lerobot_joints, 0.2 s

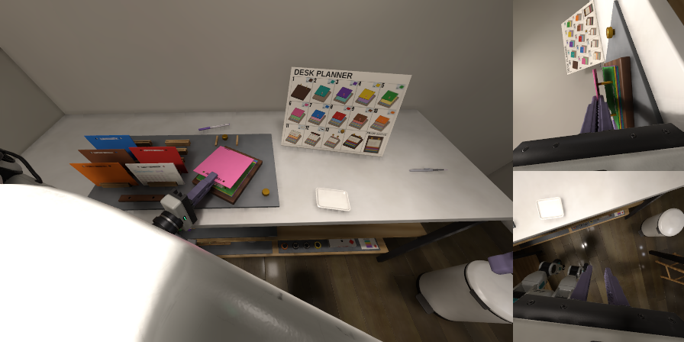R joints 119 74 -104 124 -76 97 -130, 350 -320 1031, 0 0 -100, 0 -100 0, 30. L joints 37 73 -114 124 -74 -79 -139, 391 297 882, 99 -8 -8, -8 0 -100, 2. Torso joints 380. Base. Head 24 52. Camera 139 31 1342, 57 25 -78, 41 -91 0
{"right_j1.pos": 118.5, "right_j2.pos": 74.2, "right_j3.pos": -104.1, "right_j4.pos": 124.1, "right_j5.pos": -76.2, "right_j6.pos": 96.8, "right_j7.pos": -130.2, "right_grip.pos": 23, "left_j1.pos": 37.2, "left_j2.pos": 73.1, "left_j3.pos": -114.1, "left_j4.pos": 124.1, "left_j5.pos": -74.2, "left_j6.pos": -79.3, "left_j7.pos": -139.5, "left_grip.pos": 2, "t1.pos": 379.9, "forward.pos": 0.0, "left.pos": 0.0, "turn_left.pos": 0.0, "pan.pos": 24.1, "tilt.pos": 51.6}

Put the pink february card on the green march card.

{"right_j1.pos": 118.5, "right_j2.pos": 74.2, "right_j3.pos": -104.1, "right_j4.pos": 124.2, "right_j5.pos": -76.3, "right_j6.pos": 96.7, "right_j7.pos": -130.2, "right_grip.pos": 23, "left_j1.pos": 39.1, "left_j2.pos": 72.1, "left_j3.pos": -116.5, "left_j4.pos": 123.2, "left_j5.pos": -73.9, "left_j6.pos": -80.4, "left_j7.pos": -138.9, "left_grip.pos": 0, "t1.pos": 380.3, "forward.pos": 0.1, "left.pos": 0.0, "turn_left.pos": 0.0, "pan.pos": 24.1, "tilt.pos": 51.5}
